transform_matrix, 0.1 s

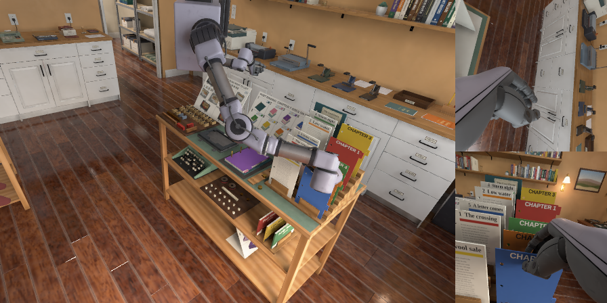R 521 -424 217, 0 60 -80, 83 44 33, 13, tips 15 33 125, 22 61 125, 5 61 125, -11 40 66, -27 38 60. L 404 512 354, 94 30 -19, 33 -57 75, 13, tips 15 -33 125, 22 -61 125, 5 -60 126, -11 -40 66, -27 -38 59. Base. Camera 63 -1238 867, 8 82 -56, 100 -4 8
right matrix: -0.552 0.834 -0.002 0.521 0.668 0.444 0.598 -0.424 0.499 0.328 -0.802 0.217; gripper: 0.013; thumb: 0.015 0.033 0.125; index: 0.022 0.061 0.125; middle: 0.005 0.061 0.125; ring: -0.011 0.040 0.066; little: -0.027 0.038 0.060
left matrix: -0.117 0.332 0.936 0.404 0.763 -0.573 0.299 0.512 0.636 0.749 -0.186 0.354; gripper: 0.013; thumb: 0.015 -0.033 0.125; index: 0.022 -0.061 0.125; middle: 0.005 -0.060 0.126; ring: -0.011 -0.040 0.066; little: -0.027 -0.038 0.059
base: 0.000 0.000 0.000

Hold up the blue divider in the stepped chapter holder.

right matrix: -0.547 0.837 -0.011 0.517 0.666 0.443 0.601 -0.422 0.508 0.321 -0.799 0.211; gripper: 0.008; thumb: 0.015 0.037 0.125; index: 0.022 0.058 0.125; middle: 0.005 0.058 0.125; little: -0.027 0.037 0.060
left matrix: -0.117 0.333 0.936 0.403 0.762 -0.574 0.300 0.513 0.636 0.748 -0.187 0.354; index: 0.021 -0.060 0.125; ring: -0.012 -0.040 0.065
